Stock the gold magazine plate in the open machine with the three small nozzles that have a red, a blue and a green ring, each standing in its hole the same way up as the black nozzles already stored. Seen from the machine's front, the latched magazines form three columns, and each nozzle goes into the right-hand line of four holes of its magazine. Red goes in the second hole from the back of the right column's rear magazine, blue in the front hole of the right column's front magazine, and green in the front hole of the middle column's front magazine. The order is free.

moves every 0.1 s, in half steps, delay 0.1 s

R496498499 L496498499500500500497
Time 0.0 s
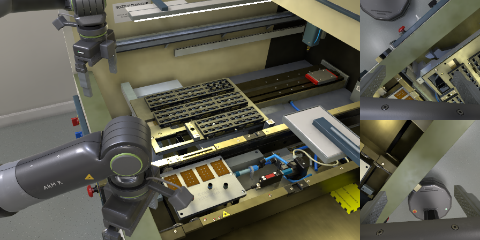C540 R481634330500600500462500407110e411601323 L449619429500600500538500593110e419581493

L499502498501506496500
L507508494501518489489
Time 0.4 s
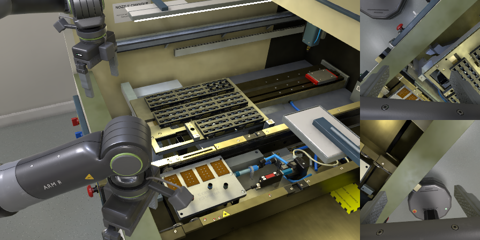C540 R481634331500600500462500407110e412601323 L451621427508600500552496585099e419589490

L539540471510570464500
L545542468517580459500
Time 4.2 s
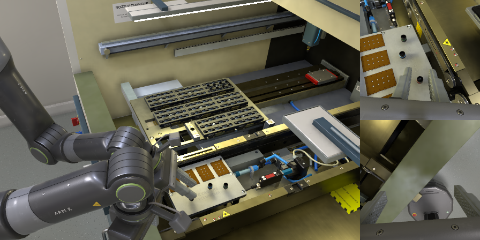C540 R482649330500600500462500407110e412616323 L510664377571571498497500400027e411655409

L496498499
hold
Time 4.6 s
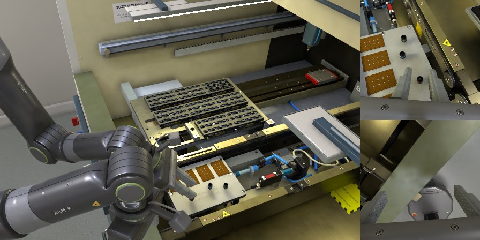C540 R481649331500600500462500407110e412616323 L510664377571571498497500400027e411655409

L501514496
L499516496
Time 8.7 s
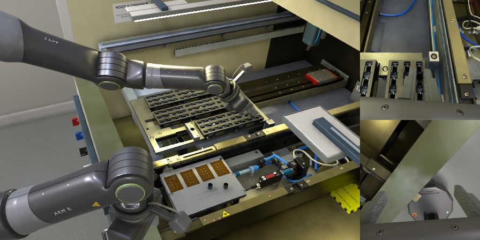C540 R481649330500600500462500407110e411616323 L562664457568571522530500405011e451617443

hold
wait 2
L491496498
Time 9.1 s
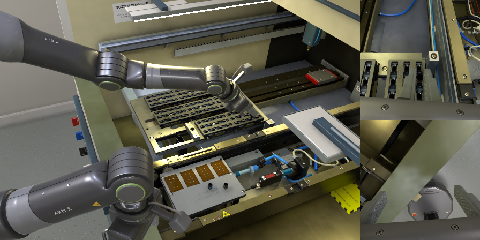C540 R481649330500600500462500407110e411616323 L562664457568571522530500405011e451617443

L491494497
hold
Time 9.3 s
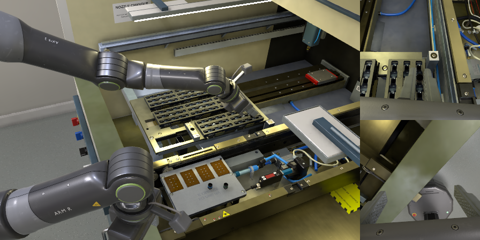C540 R481649330500600500462500407110e411616323 L562664457568571522530500405011e451618444

hold
hold
L496502499
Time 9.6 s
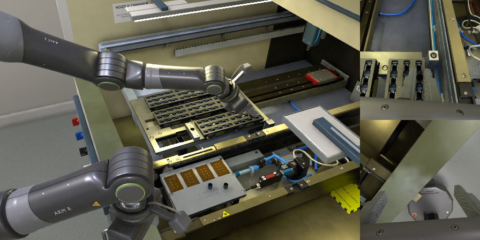C540 R481649330500600500462500407110e411616323 L562664457568571522530500405011e451618444

L498506499
L498508499
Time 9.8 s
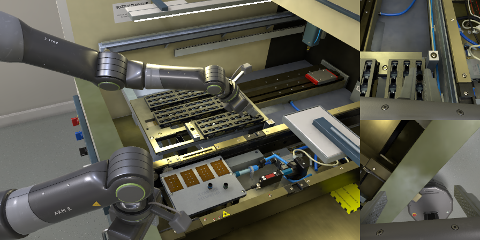C540 R481649330500600500462500407110e411616323 L562665457567571522530500405011e451618443

L496508499
L493508498
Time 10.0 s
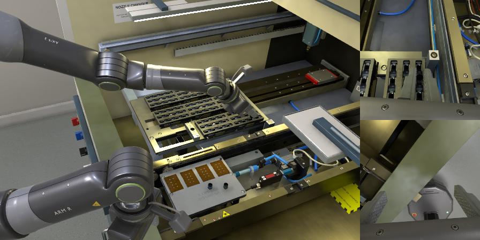C540 R481649330500600500462500407110e411616323 L562666457568571522530500405011e452617442

L493506498
L493502498
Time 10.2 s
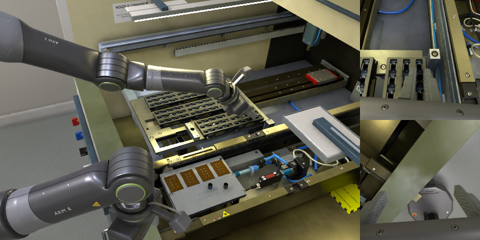C540 R481649330500600500462500407110e411616323 L562667457568571522530500405011e452617442

L493500498
hold
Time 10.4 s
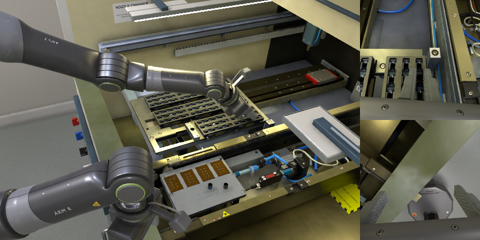C540 R481649330500600500462500407110e411616323 L562668457568571522530500405011e452617442

hold
L496496499500500500516
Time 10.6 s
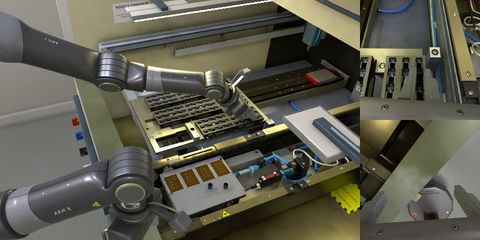C540 R481649330500600500462500407110e411616323 L562668457568570522530500405011e452617442

hold
hold
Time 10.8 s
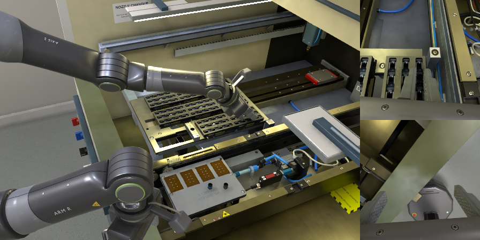C540 R481649330500600500462500407110e411616323 L562668457567571522530500405011e452617441

hold
hold
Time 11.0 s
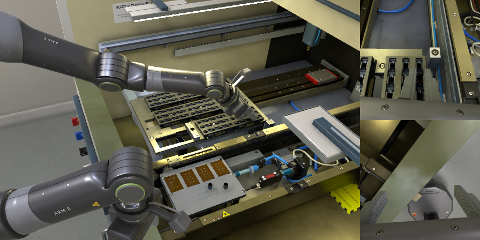C540 R481649330500600500462500407110e411616323 L562668457568571522530500405015e452617441

L493496498
L493492498
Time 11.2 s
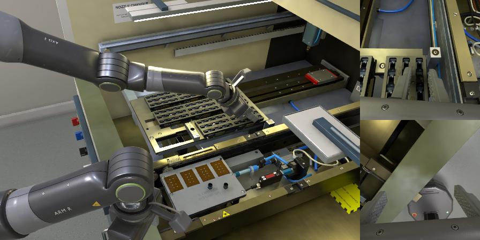C540 R481649330500600500462500407110e411616323 L562669457567571522530500405027e452617441

L493480498
L493464496
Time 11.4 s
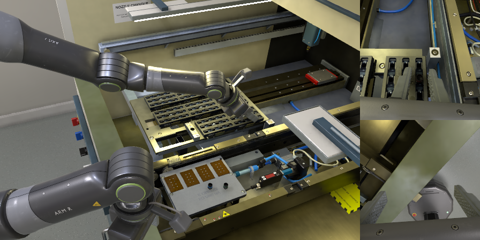C540 R482649330500600500462500407110e411616323 L562668457568571522530500405027e452617442

L484448482
L473442460
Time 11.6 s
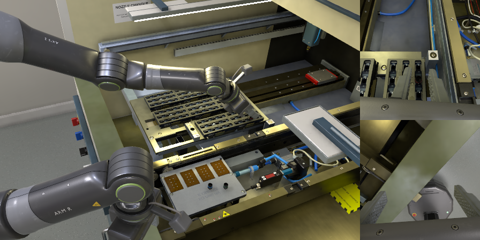C540 R481649330500600500462500407110e411616323 L562664456567571522530500405027e451618443

L459460435500502500500
L449484415500504500500
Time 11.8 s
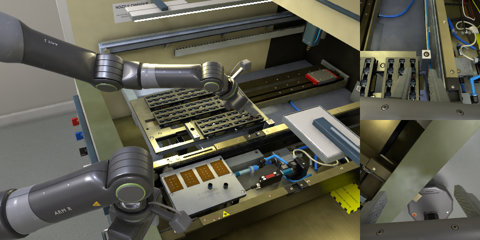C540 R481649330500600500462500407110e411616323 L557657448568571521530500405027e447623446

L445496408
L446498405500502500500
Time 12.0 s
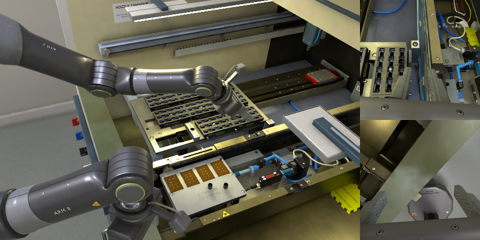C540 R481649330500600500462500407110e411616323 L551657438568570521529500404027e443628444

L446500405500504500500
L447500407500504500500
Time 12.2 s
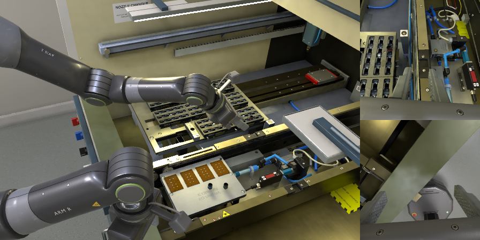C540 R481649330500600500462500407110e411616323 L546657428568570520527500404027e440633440

L447500407500504500500
L447498407
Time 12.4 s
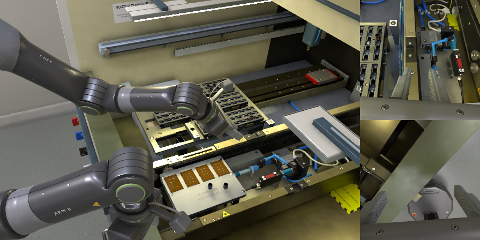C540 R481649330500600500462500407110e411616323 L542657420568570519526500404027e438635438

L445498408498504501500
L447498407
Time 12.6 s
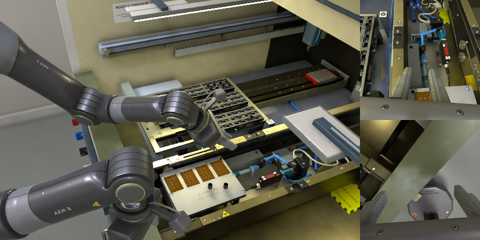C540 R481649330500600500462500407110e411616323 L536657410569570518525500403027e435640431

L448498409500504500500
L449500413
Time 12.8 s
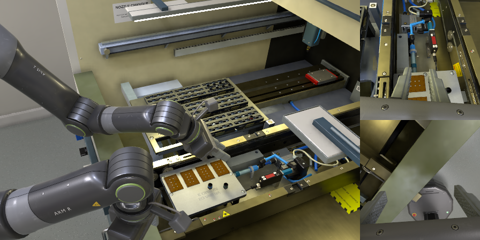C540 R481649330500600500462500407110e411616323 L530657400569571517524499403027e432643424

L458514431
L470526450500502500500
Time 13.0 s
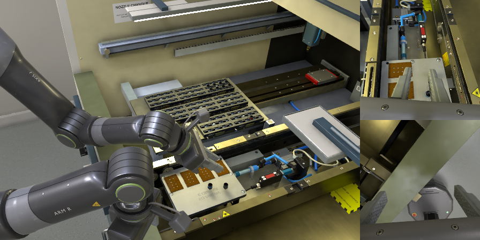C540 R481649330500600500462500407110e411616323 L524658389569570516523500403027e426647413

L484530474
L494526493
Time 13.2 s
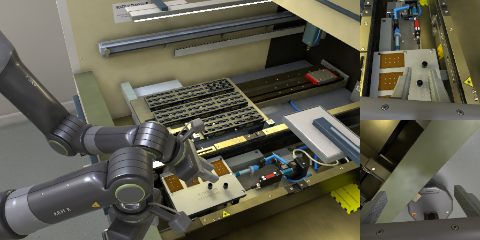C540 R481649330500600500462500407110e411616323 L523661386569571516522500403027e425648411

L498514501
hold
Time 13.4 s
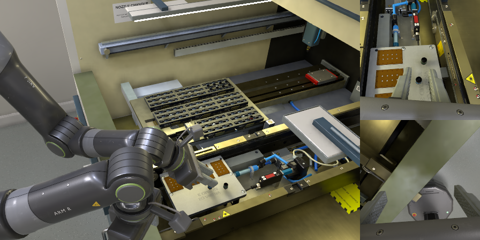C540 R481649330500600500462500407110e412616323 L522664386569571516522500403027e423649410

hold
hold
hold
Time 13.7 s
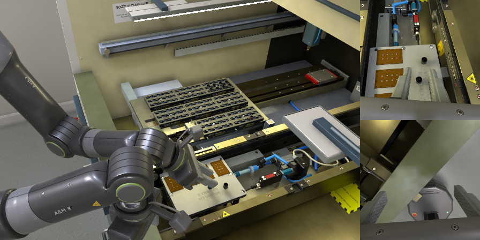C540 R481649330500600500462500407110e412616323 L523664386569571516522500403027e423649410

hold
L500498500
hold
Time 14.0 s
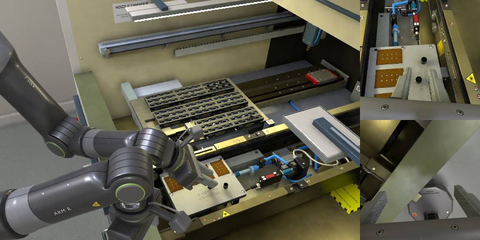C540 R481649330500600500462500407110e412616323 L523664386569571516522500403027e423649410

hold
hold
L498504501
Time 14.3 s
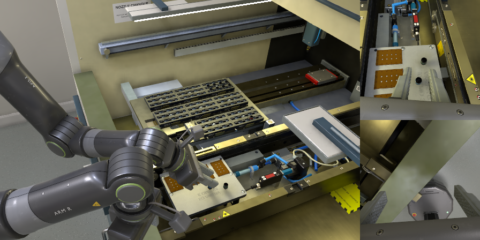C540 R481649330500600500462500407110e412616323 L523664386569571516522500403027e423649410

L498512501
L498516501
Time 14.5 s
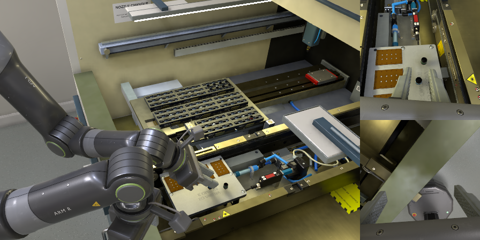C540 R481649330500600500462500407110e412616323 L523665386569571516522500403027e423649410

L498516499
L498512499
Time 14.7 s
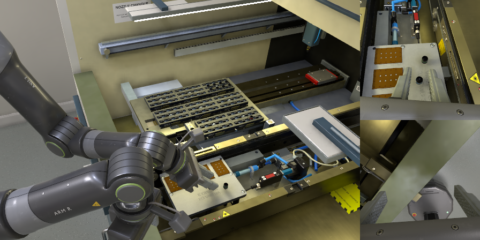C540 R481649330500600500462500407110e412616323 L523667386569571516522500403027e422650410

L498508499
L496504499
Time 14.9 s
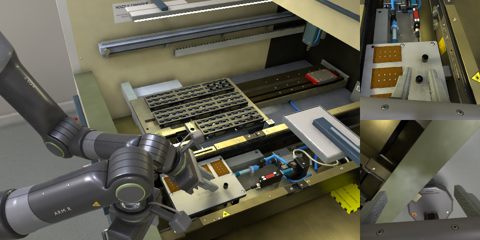C540 R481649330500600500462500407110e412616323 L523668386569571516522500403027e422650410

hold
hold
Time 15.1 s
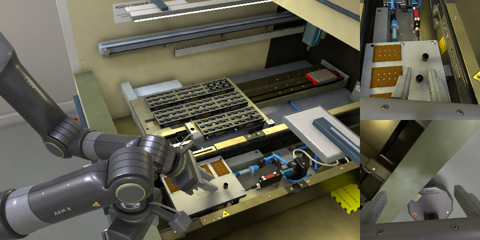C540 R481649330500600500462500407110e412616323 L523669386569571516522500403027e422650410

L498496499500500500473
hold
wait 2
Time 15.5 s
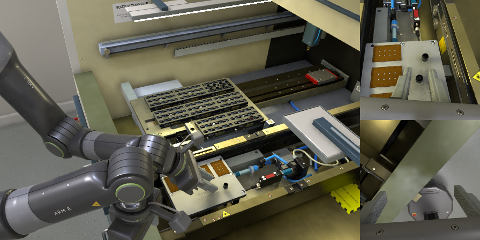C540 R481649330500600500462500407110e412616323 L523669386569571516522500403027e422650410

hold
hold
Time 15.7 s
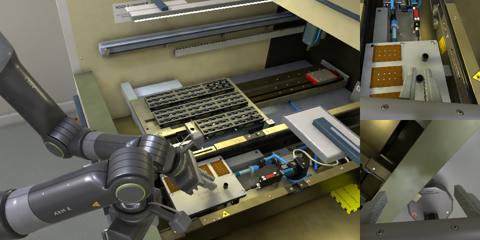C540 R481649330500600500462500407110e412616323 L523669386569571516522500403012e422650410

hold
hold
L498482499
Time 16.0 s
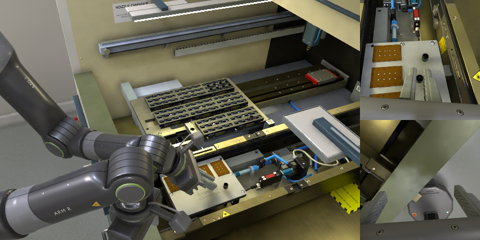C540 R481649330500600500462500407110e412616323 L523669386569571516522500403011e422650410

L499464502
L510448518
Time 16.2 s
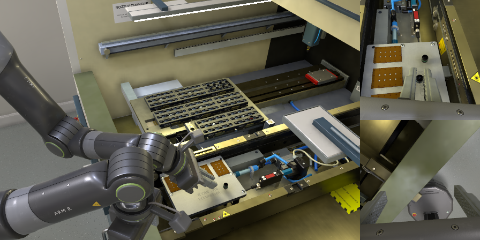C540 R481649330500600500462500407110e412616323 L523666386569571515522500403011e422650410

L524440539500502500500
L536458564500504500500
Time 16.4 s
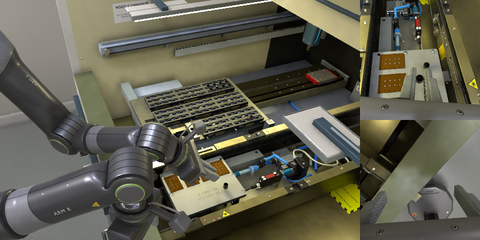C540 R481649330500600500462500407110e412616323 L525661389569571515522500402012e425648412

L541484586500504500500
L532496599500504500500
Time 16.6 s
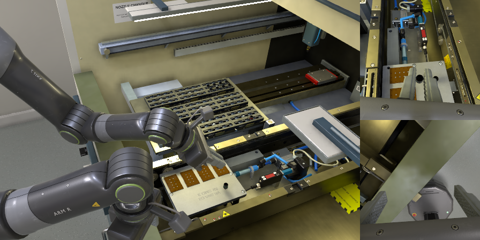C540 R481649330500600500462500407110e411616323 L531657400569571514520500402012e431644424

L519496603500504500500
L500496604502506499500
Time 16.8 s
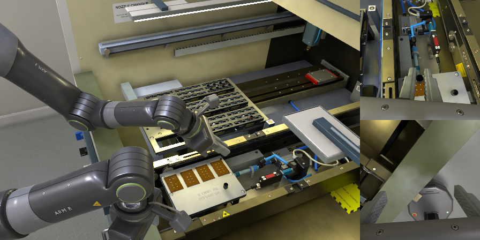C540 R482649331500600500462500407110e412616323 L533657409569571513519500402012e432643429

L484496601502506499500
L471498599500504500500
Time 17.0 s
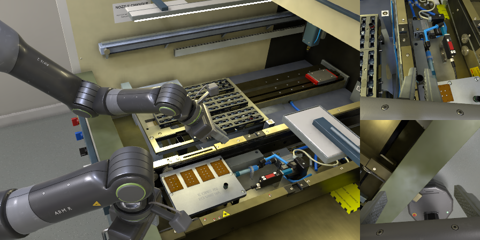C540 R481649330500600500462500407110e411616323 L533657421570571512517500401012e431640441

L463500591499504498500
L463512572
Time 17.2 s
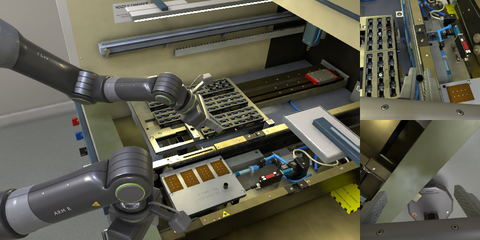C540 R481649330500600500462500407110e411616323 L530657432570571511515500401011e428638453

L470524547500502500500
L482526522
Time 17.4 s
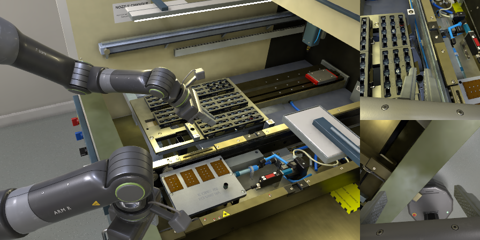C540 R481649331500600500462500407110e411616323 L526659439570570510514500401011e423636462

L493522506
L498514499
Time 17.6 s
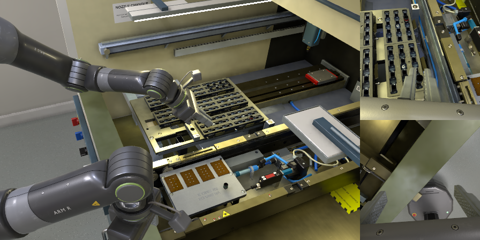C540 R481649330500600500462500407110e412616323 L525662441570571509514500401011e420636465

L498506499
L496502499
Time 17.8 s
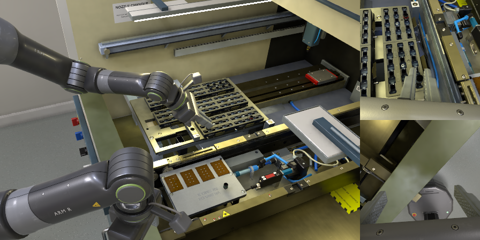C540 R482649330500600500462500407110e412616323 L525664441570571510514500401011e419636464

hold
hold
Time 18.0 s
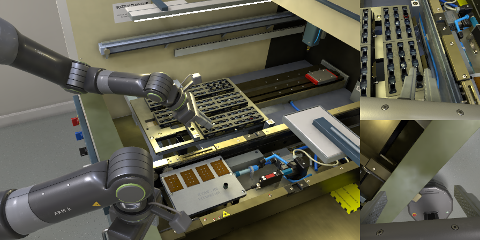C540 R481649330500600500462500407110e412616323 L525664441570571510514500401011e419637464

hold
L498502499
L498506499
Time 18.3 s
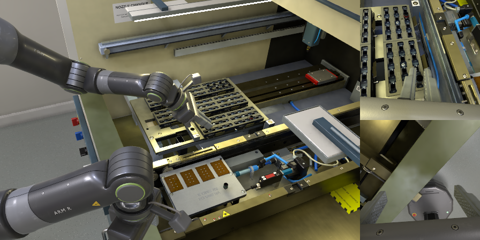C540 R481649330500600500462500407110e412616323 L525664441570571510514500401011e419637464

L498508499
L498508499
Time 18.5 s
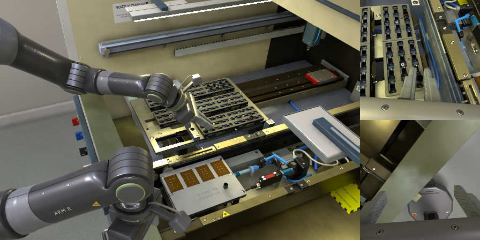C540 R481649330500600500462500407110e412616323 L525665441570571510514500401011e419637464

L498508501
L498506501
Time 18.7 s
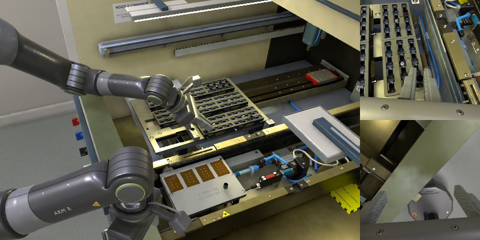C540 R481649330500600500462500407110e411616323 L525667441570571510514500401011e418638463

L498502499
L496500499
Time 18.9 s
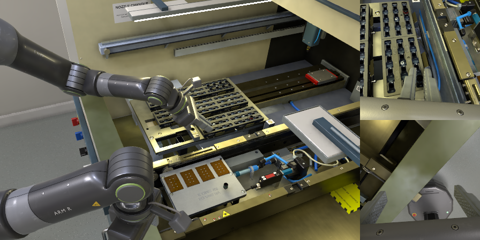C540 R481649330500600500462500407110e411616323 L525668441570571510514500401011e418638463

L496500499
hold
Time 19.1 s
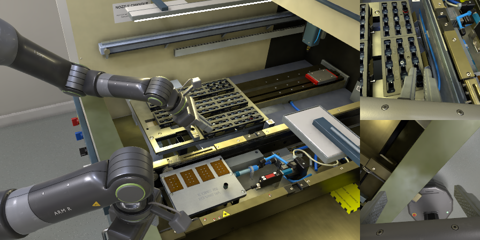C540 R481649330500600500462500407110e411616323 L525668441570571510514500401011e418638463

hold
L498496499500500500516
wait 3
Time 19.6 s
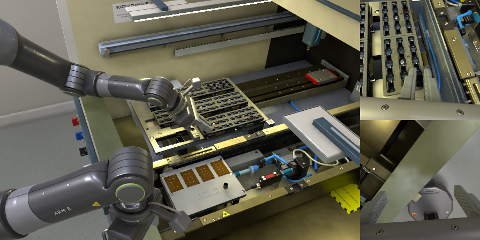C540 R481649330500600500462500407110e411616323 L525668441570571510514500401011e418638463

hold
L498498499
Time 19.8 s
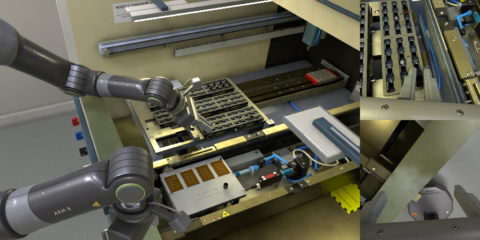C540 R481649330500600500462500407110e412616323 L525668441570571510514500401025e418638463

L498496499
L498484499
